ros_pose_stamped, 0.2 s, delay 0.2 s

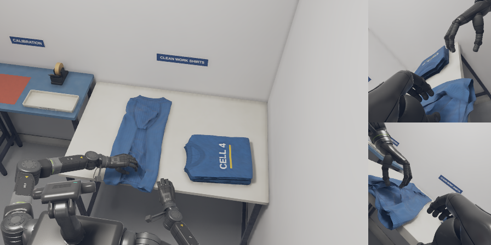R 444 -196 877, 58 21 -79, 74 28 61, 59, tips 15 10 124, 21 84 125, 4 84 125, -13 85 122, -28 86 109. L 542 -23 866, 16 -46 -87, -29 82 -49, 32, tips 15 -23 124, 21 -70 125, 4 -71 125, -12 -72 122, -28 -74 109. Base. Camera -436 -375 2444, 65 6 -76, 14 -99 4
right_pose: {position: {x: 0.4444, y: -0.1960, z: 0.8771}, orientation: {x: 0.538, y: 0.778, z: 0.266, w: 0.185}}
right_gripper: {position: 0.0594}
right_thumb: {thumb_x: 0.0146, thumb_y: 0.0098, thumb_z: 0.1244}
right_index: {index_x: 0.0212, index_y: 0.0839, index_z: 0.1252}
right_middle: {middle_x: 0.0042, middle_y: 0.0843, middle_z: 0.1250}
right_ring: {ring_x: -0.0129, ring_y: 0.0847, ring_z: 0.1215}
right_little: {little_x: -0.0276, little_y: 0.0864, little_z: 0.1094}
left_pose: {position: {x: 0.5415, y: -0.0229, z: 0.8659}, orientation: {x: -0.165, y: 0.953, z: -0.249, w: 0.043}}
left_gripper: {position: 0.0321}
left_thumb: {thumb_x: 0.0152, thumb_y: -0.0233, thumb_z: 0.1241}
left_index: {index_x: 0.0207, index_y: -0.0704, index_z: 0.1254}
left_middle: {middle_x: 0.0043, middle_y: -0.0706, middle_z: 0.1253}
left_ring: {ring_x: -0.0120, ring_y: -0.0723, ring_z: 0.1216}
left_little: {little_x: -0.0276, little_y: -0.0737, little_z: 0.1090}
base: {forward: 0.0000, left: 0.0000, turn_left: 0.000}

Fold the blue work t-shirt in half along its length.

right_pose: {position: {x: 0.4445, y: -0.1960, z: 0.8770}, orientation: {x: 0.538, y: 0.778, z: 0.266, w: 0.185}}
right_gripper: {position: 0.0595}
right_thumb: {thumb_x: 0.0146, thumb_y: 0.0097, thumb_z: 0.1244}
right_index: {index_x: 0.0212, index_y: 0.0842, index_z: 0.1252}
right_middle: {middle_x: 0.0043, middle_y: 0.0845, middle_z: 0.1251}
right_ring: {ring_x: -0.0128, ring_y: 0.0840, ring_z: 0.1215}
right_little: {little_x: -0.0275, little_y: 0.0867, little_z: 0.1094}
left_pose: {position: {x: 0.5442, y: -0.0381, z: 0.8597}, orientation: {x: -0.155, y: 0.949, z: -0.269, w: 0.045}}
left_gripper: {position: 0.0341}
left_thumb: {thumb_x: 0.0153, thumb_y: -0.0220, thumb_z: 0.1246}
left_index: {index_x: 0.0207, index_y: -0.0710, index_z: 0.1255}
left_middle: {middle_x: 0.0043, middle_y: -0.0707, middle_z: 0.1255}
left_ring: {ring_x: -0.0121, ring_y: -0.0728, ring_z: 0.1216}
left_little: {little_x: -0.0276, little_y: -0.0736, little_z: 0.1090}
base: {forward: 0.0002, left: 0.0000, turn_left: 0.000}
